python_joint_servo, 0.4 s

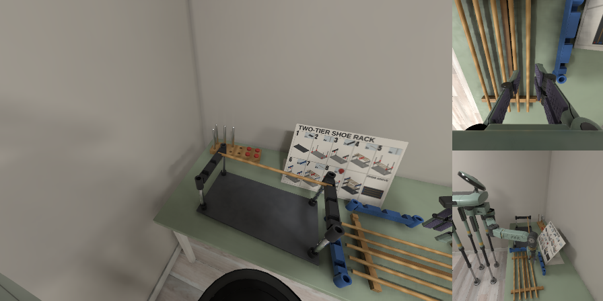R joints 77 97 -90 52 -84 94 -115, 650 -524 133, 0 0 -100, 100 0 0, 27. Torso joints 604. Base. Camera 236 29 624, 72 26 -64, 34 -94 0
arm.servo_j([1.344, 1.700, -1.578, 0.900, -1.463, 1.647, -2.014])
arm.gripper.move(0.027)
torso.move(0.604)
base.move(0.000, 0.000, 0.000)

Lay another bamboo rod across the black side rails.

arm.servo_j([1.348, 1.692, -1.583, 0.913, -1.469, 1.636, -2.006])
